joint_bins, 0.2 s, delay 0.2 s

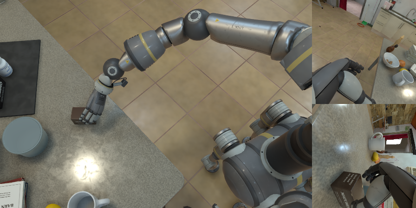R joints 66 61 -71 58 -45 27 58, 696 -482 825, 60 -29 -75, 44 90 0, 57, tips 13 4 105, 18 74 106, 3 74 105, -10 74 102, -23 78 91. L joints 24 -4 -20 137 -6 -98 93, 538 36 991, 45 -72 -53, -62 -68 39, 81, tips 13 10 103, 18 -89 104, 3 -89 105, -11 -90 102, -24 -88 86. Torso joints 220. Camera 677 -47 1730, -22 -35 -91, -88 48 3

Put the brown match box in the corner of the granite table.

127 117 134 107 132 136 115 155 128 130 128 128 125 128 128 126 128 128 126 128 128 125 128 128 128 128 128 128 128 128 255 128 128 128 128 128 128 128 128 128 128 128 128 128 128 128 128
